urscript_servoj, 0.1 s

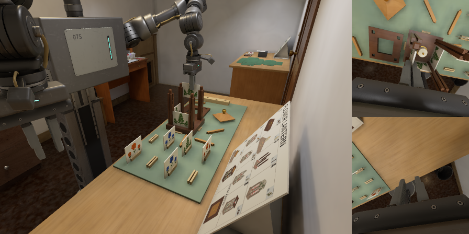R joints 131 47 -127 107 -78 24 -27, 490 -390 1086, 0 0 -100, -18 -98 0, 22. L joints 123 41 -126 126 -65 12 -5, 434 294 1005, -1 0 -100, 8 -100 0, 2. Torso joints 745. Base. Camera 866 -509 1312, -49 74 -46, 84 55 -1
servoj([2.2935, 0.8284, -2.2244, 1.8602, -1.3539, 0.4192, -0.4703]) # right
rq_move(204) # right
servoj([2.1430, 0.7197, -2.2021, 2.2027, -1.1396, 0.2151, -0.0930]) # left
rq_move(250) # left
set_torso([0.745])
set_base([0.000, 0.000, 0.0000])

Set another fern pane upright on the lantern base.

servoj([2.2943, 0.8292, -2.2242, 1.8619, -1.3543, 0.4191, -0.4695]) # right
servoj([1.9938, 0.7270, -2.1870, 2.1850, -1.1272, 0.0803, -0.1081]) # left
rq_move(255) # left
set_base([0.000, 0.000, -0.0001])
